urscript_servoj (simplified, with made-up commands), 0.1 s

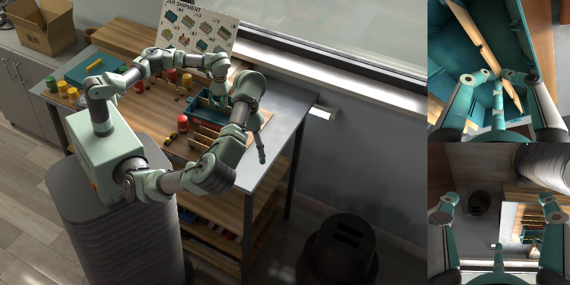R joints -23 132 55 96 -97 134 81, 377 -320 1274, 0 0 -100, 0 100 0, 142, tips 0 -82 147, 71 41 147, -71 41 147. L joints 89 29 -90 71 -127 109 38, 608 207 937, 0 2 -100, 85 53 1, 5, tips 0 12 146, 8 -6 145, -7 -6 146. Torso joints 357. Base. Camera -235 -1147 2340, 36 60 -72, 85 -53 -2
right: servoj([-0.3965, 2.3019, 0.9613, 1.6767, -1.6983, 2.3381, 1.4098])
right: rq_move(0)
right: set_thumb([0.000, -0.082, 0.147])
right: set_index([0.071, 0.041, 0.147])
right: set_middle([-0.071, 0.041, 0.147])
left: servoj([1.5597, 0.5022, -1.5698, 1.2309, -2.2093, 1.9057, 0.6699])
left: rq_move(245)
left: set_thumb([0.000, 0.012, 0.146])
left: set_index([0.008, -0.006, 0.145])
left: set_middle([-0.007, -0.006, 0.146])
set_torso([0.357])
set_base([0.000, 0.000, 0.0000])

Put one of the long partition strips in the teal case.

right: servoj([-0.3954, 2.3012, 0.9614, 1.6778, -1.6983, 2.3386, 1.4101])
left: servoj([1.5807, 0.5037, -1.5727, 1.2338, -2.2037, 1.9228, 0.6620])
left: rq_move(212)
left: set_thumb([0.000, 0.021, 0.146])
left: set_index([0.016, -0.010, 0.146])
left: set_middle([-0.019, -0.012, 0.146])
set_base([0.000, 0.000, -0.0001])
